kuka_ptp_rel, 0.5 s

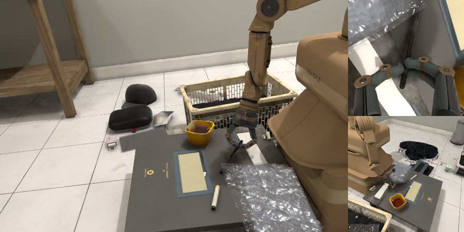R joints 34 100 76 92 29 -120, 352 -84 168, 33 28 -90, 90 -37 22, 2, tips 0 -10 108, 10 5 108, -10 8 109. Torso joints 11. Camera 525 676 708, 2 -89 -46, -99 4 -12

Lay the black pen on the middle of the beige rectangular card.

PTP_REL {A1 -12.14, A2 4.24, A3 -19.49, A4 -7.06, A5 -3.91, A6 19.95}
GRIP(0.0)
SET_thumb({thumb_x 0.0, thumb_y -1.0, thumb_z 0.7})
SET_index({index_x 0.0, index_y 0.9, index_z 1.2})
